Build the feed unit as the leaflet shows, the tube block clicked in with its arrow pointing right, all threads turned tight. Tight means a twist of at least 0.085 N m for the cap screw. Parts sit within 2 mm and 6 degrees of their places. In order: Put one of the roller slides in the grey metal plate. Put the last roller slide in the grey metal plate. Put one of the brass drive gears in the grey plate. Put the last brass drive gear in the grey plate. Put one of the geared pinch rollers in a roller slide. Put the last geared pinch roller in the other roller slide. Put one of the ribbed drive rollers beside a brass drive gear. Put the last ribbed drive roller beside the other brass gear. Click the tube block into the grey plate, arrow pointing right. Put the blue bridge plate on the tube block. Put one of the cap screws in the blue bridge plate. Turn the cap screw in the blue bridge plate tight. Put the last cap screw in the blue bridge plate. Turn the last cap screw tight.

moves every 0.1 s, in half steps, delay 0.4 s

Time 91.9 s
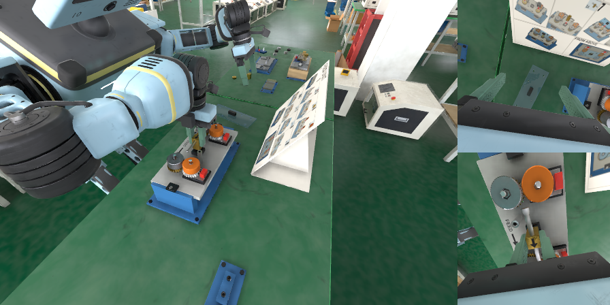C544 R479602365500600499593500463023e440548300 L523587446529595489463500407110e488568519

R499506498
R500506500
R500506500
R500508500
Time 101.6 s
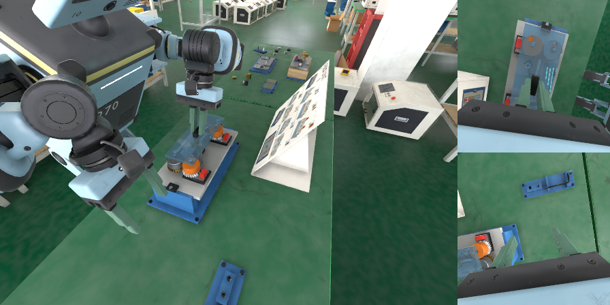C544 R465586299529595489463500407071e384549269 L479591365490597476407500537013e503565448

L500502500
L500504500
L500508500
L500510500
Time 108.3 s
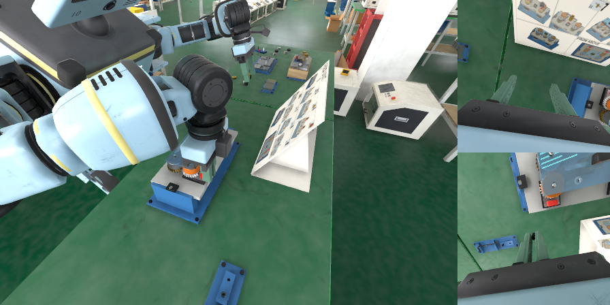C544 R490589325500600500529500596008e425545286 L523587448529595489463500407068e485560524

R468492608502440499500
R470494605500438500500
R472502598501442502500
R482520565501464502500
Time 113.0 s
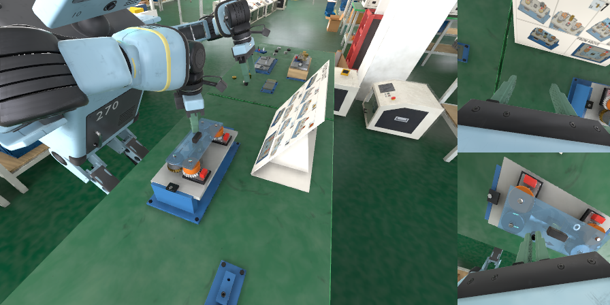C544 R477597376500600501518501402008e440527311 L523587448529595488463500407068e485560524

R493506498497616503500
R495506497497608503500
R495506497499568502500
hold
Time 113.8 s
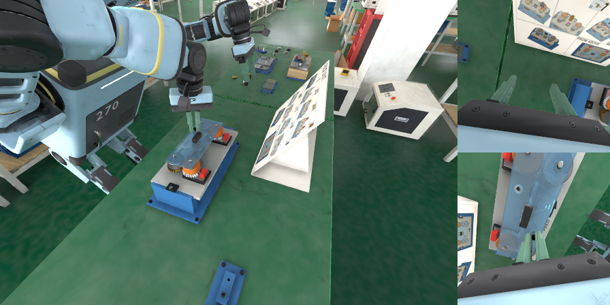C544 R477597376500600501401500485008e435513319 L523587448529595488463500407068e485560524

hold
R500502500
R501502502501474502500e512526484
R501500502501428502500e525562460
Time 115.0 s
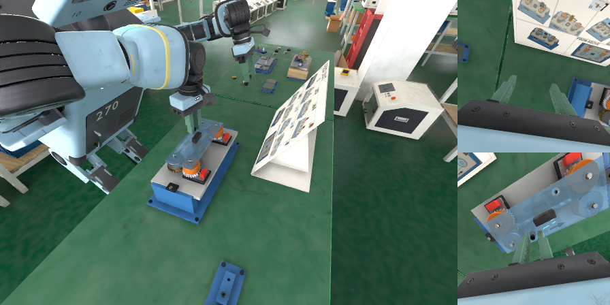C544 R476597376499600500449499414017e440526311 L523587448529595489463500407068e485560524

R500500500500386500500
R500502500500386500500e505520495
R500500500500386500500
R501500502502386499500
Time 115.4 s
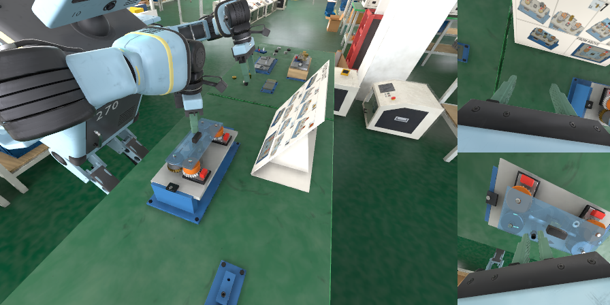C544 R477597376500600500534500406017e441533309 L523587448529595488463500407068e485560524

R502500501502386499500
R500500500500384500500e506520500
R500500500500388500500
R500500500500392500500e502506501
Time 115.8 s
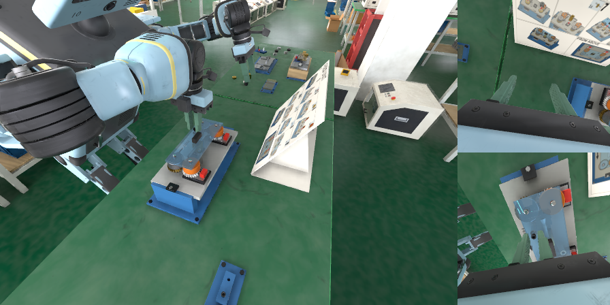C544 R477597376500600500594500465017e443538308 L523587448529595489463500407068e485560524

R499500498500392500500
R500500500500390500500e502508499
R500502500500386500500
R500500500500386500500
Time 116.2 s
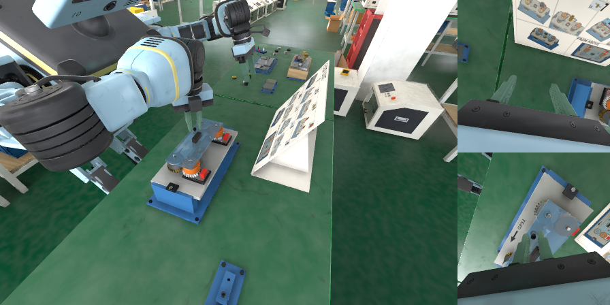C544 R477597376500600500587500548017e444543307 L523587448529595489463500407068e485560524

R500500500500386500500e504516501
R500500500500386500500
R500500500500404500500
R500500500500450500500
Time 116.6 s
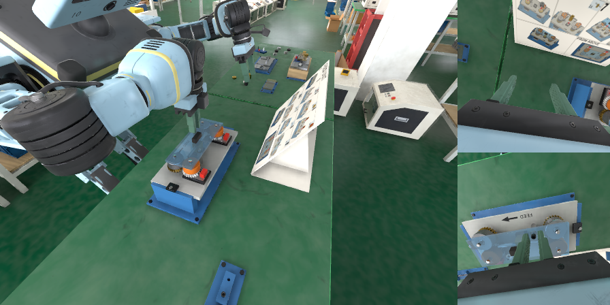C544 R477597376500600500523500597017e444545307 L523587448529595489463500407068e485560524

R501500502500486500483
hold
R500500500
hold
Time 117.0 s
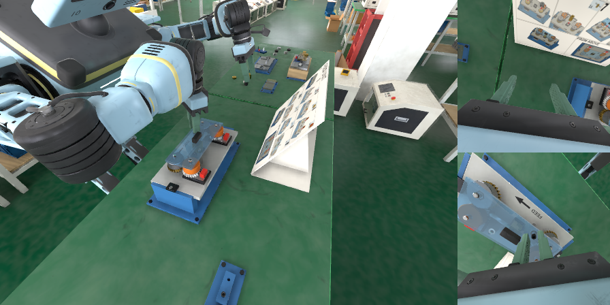C544 R477597376499600500444500583017e445549307 L523587448529595489463500407068e485560524

R500500500500518500500
R500500500500562500500e499488502
R500500500500600500500
R500500500500614500500e497480503
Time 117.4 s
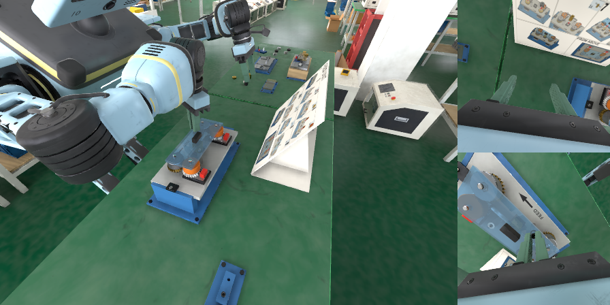C544 R477597376499600500439500579008e445549307 L523587448529595489463500407068e485560524

R500500500500612500500
R500500500500612500500
R501500502500616500500e497478505
R501500502500614500500
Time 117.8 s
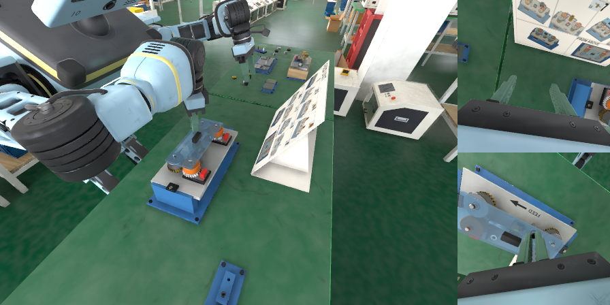C544 R477597376500600500477500597008e445547307 L523587448529595489463500407068e485560524

R501500502500614500500
R501500502500614500500e495476505
R501500502500614500500
R501500502500614500500
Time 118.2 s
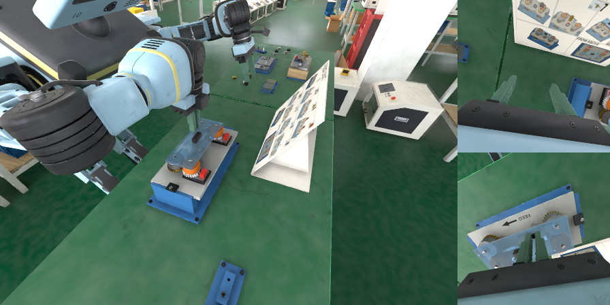C544 R477597376500600500560500580008e444543307 L523586448529595488463500407068e485560524

R501500504500612500500e495478505
R503500503499616498500
R503500503499616498500e491470506
R502500501500614500500
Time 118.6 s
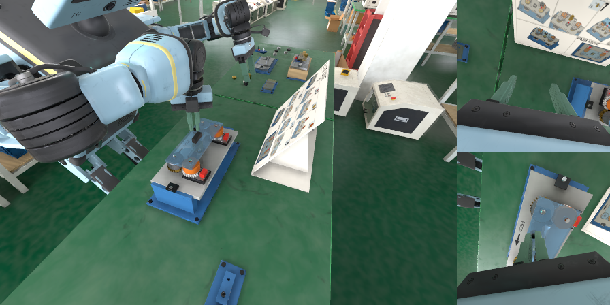C544 R477597376499600500600501505008e443538308 L523587448529595489463500407068e485560524

R502500501500614500500
R502500501498616499500e493470512
R504500501498614499500
R504500501498614499500e490464515
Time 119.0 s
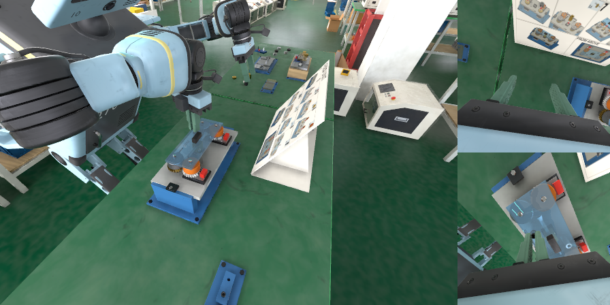C544 R477596376499600500568501427008e441533309 L523587448529595489463500407068e485560524

R504500501499614498500
R504500499498614499500
R504500499498614499500
R504502499498616499500e487462522
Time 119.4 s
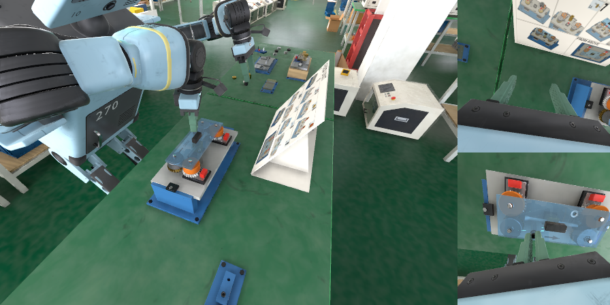C544 R477596376499600500488500401008e440527311 L523586448529595489463500407068e485560524

R504502499498598501500
R503502497498550501500
R501502498499514498500
hold
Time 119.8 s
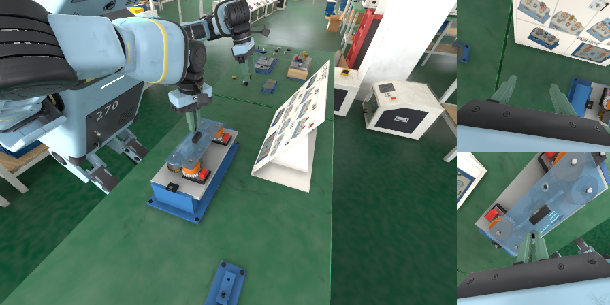C544 R477596376499600500417499445008e438520315 L523587448529595489463500407068e485560524

hold
R501502498500500500510
hold
hold
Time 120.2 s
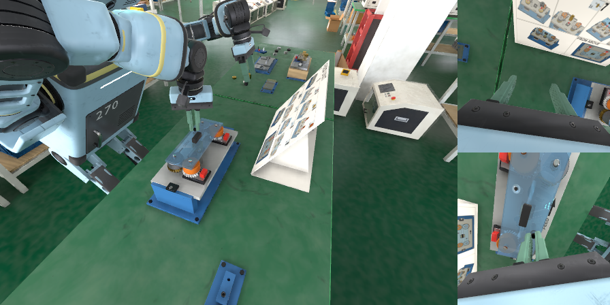C544 R477596376499600500401499487008e436516317 L523587448529595489463500407068e485560524

R502500499
R501498502500480500500e506516490
R499500502500436500500e515540478
R500500500500400500500
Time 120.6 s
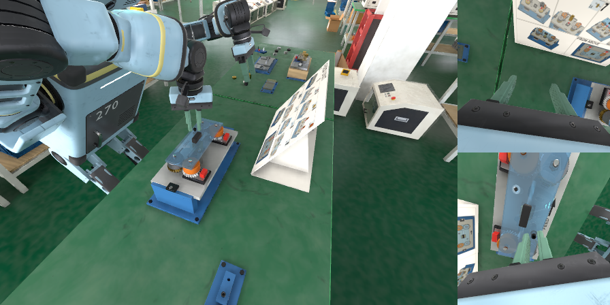C544 R477596376500600500401500487018e436516317 L523587448529595489463500407068e485560524

R499500498500388500500
R500500500502386499500
R500502500502384499500
R500502500500384500500e508526490
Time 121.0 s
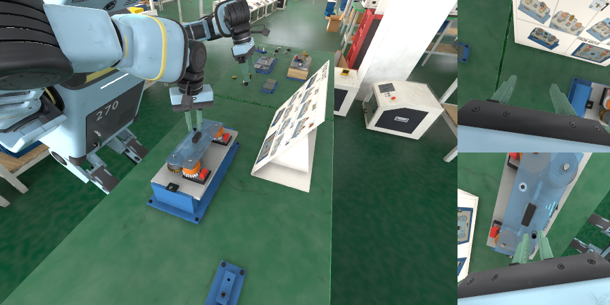C544 R477596376499600500406500466018e438520315 L523587448529595488463500407068e485560524

R500502500500386500500
R498500501500386500500
R500500500502386499500
R500500500502386499500e507524494
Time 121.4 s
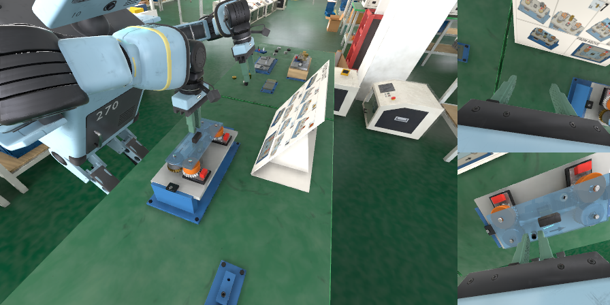C544 R477597376500600500465500406018e440528310 L523587448529595488463500407068e485560524

R500500500500386500500
R501500502500386500500
R500502500500386500500e505522497
R500500500500386500500
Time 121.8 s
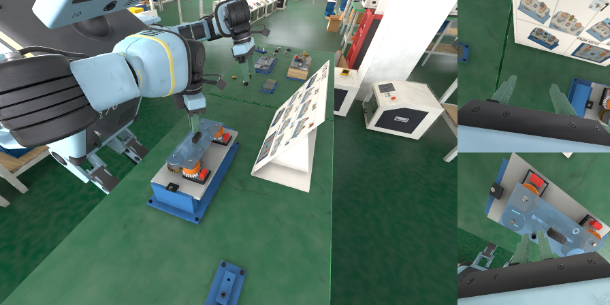C544 R477597376500600500550500413018e442535309 L523587448529595488463500407068e485560524

R500498500500384500500
R502500499500388500500e503516497
R500500500500392500500e499502498
R500500500500394500500
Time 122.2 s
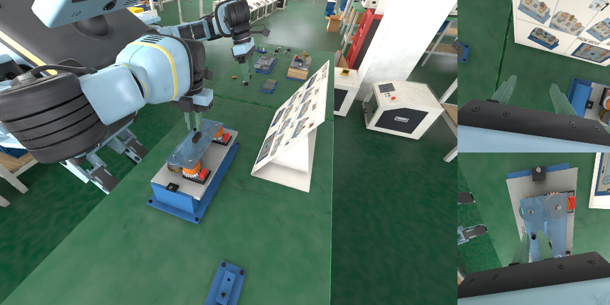C544 R477597376500600500598500481018e443539308 L523587448529595489463500407068e485560524

R500500500500390500500e504514501
R500500500500388500500
R500500500500386500500
R500502500500386500500e505516503
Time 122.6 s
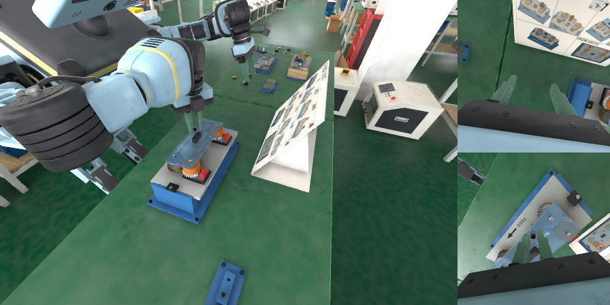C544 R477597376500600500579500562018e444543307 L523587448529595489463500407068e485560524

R501500502500386500500
R500500500500396500500
R500500500500438500500
R500500500500480500482
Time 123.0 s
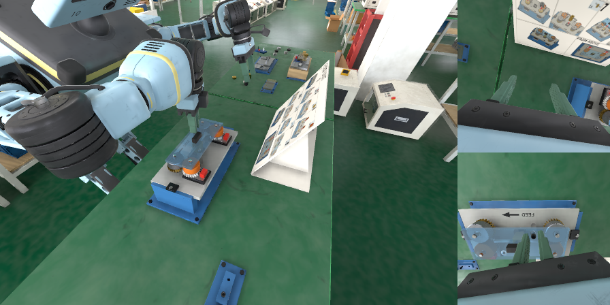C544 R477597376500600500505500600018e445547307 L523587448529595489463500407068e485560524

hold
hold
hold
R500500500500510500500
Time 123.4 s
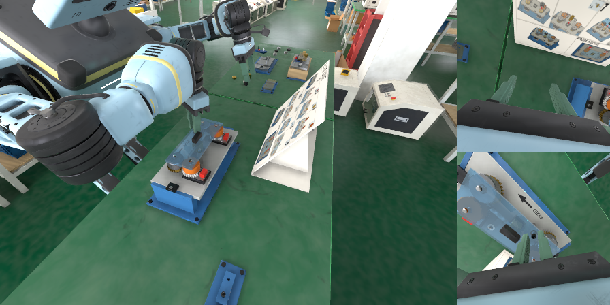C544 R477597376500600500440500580018e445550307 L523587448529595489463500407068e485560524

R500500500500552500500e499488502
R500500500500594500500
R500500500500612500500e496480501
R500500500501614502500
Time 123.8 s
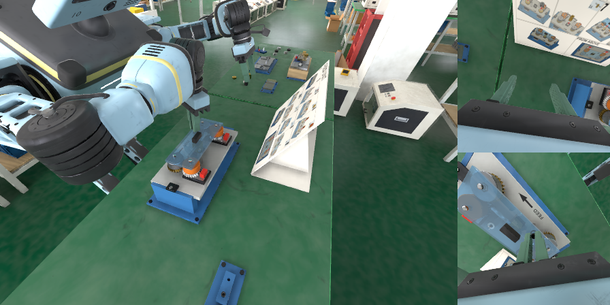C544 R477597376500600500439500579008e445550307 L523587448529595489463500407068e485560524

R500500500501614502500
R501500502500614500500e497480503
R501500502500616500500
R501500502500614500500e495476503
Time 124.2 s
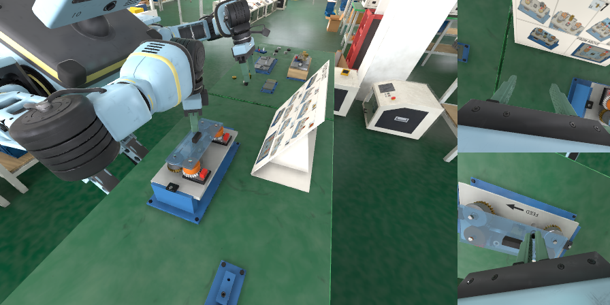C544 R477597376500600500494500600008e445547307 L523587448529595489463500407068e485560524

R501500502500614500500
R501500502500612500500
R501500502500614500500e496476507
R501500504498614501500
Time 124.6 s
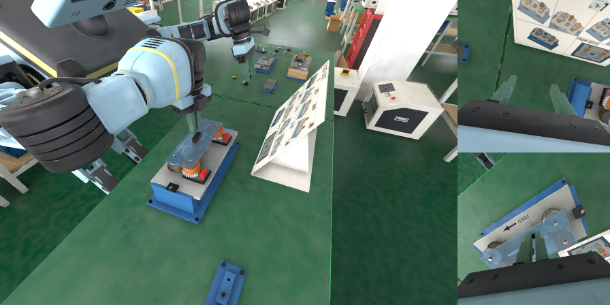C544 R477597376499600500572500569008e444543307 L523587448529595489463500407068e485560524

R501500504498616501500
R501500504499614498500e494474508
R501500504499614498500
R502500501499614498500e492470510
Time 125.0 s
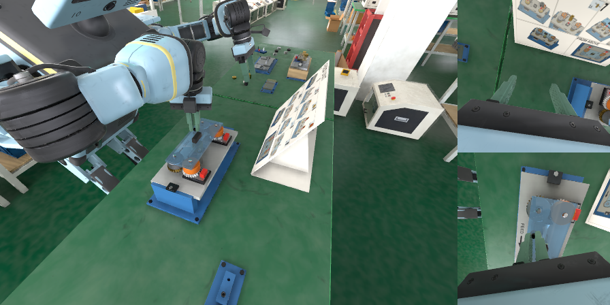C544 R477597376499600500599501489008e443538308 L523587448529595489463500407068e485560524

R502500501500614500500
R502500501500616500500
R502500501498614499500e490464515
R502500501498614499500
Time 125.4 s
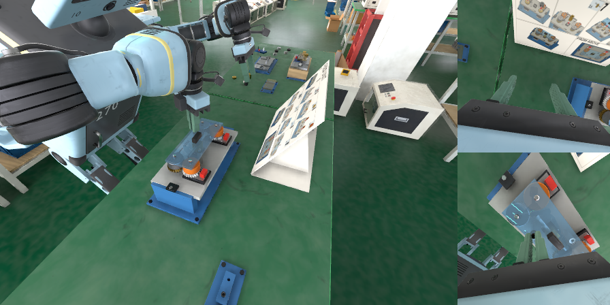C544 R477597376499600500555500416008e441532309 L523587448529595489463500407068e485560524

R502500501498616499500
R502500499498614501500
R502500499498614501500e487464520
R502500499498602499500
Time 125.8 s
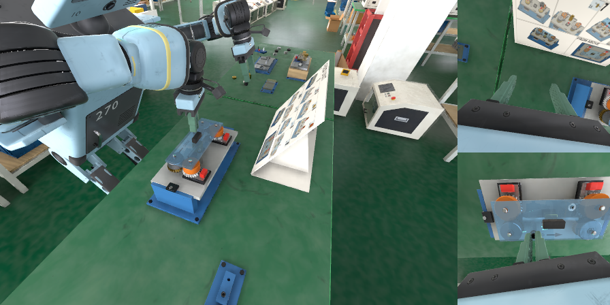C544 R477597376499600500472500404008e439526312 L523587448529595489463500407068e485560524

R500500500498562499500
hold
hold
hold
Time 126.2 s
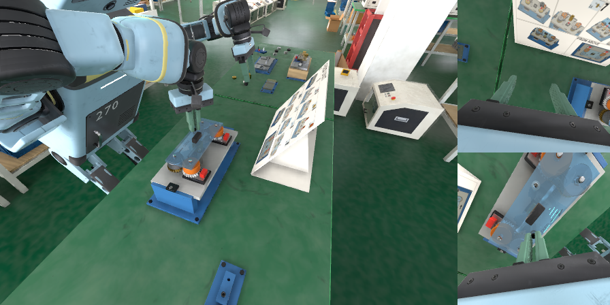C544 R477596376499600501408499460008e437518316 L523587448529595489463500407068e485560524

R500500500500500500510
hold
hold
hold
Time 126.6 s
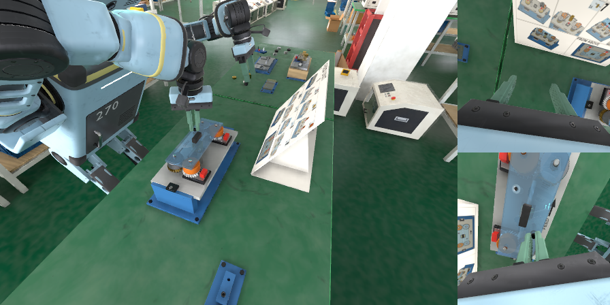C544 R477596376500600500401500487008e436516317 L523587448529595489463500407068e485560524

R500500500500488500500e504512491
R500500500500446500500e514538476
R499500498502406499500
R501502498502390501500
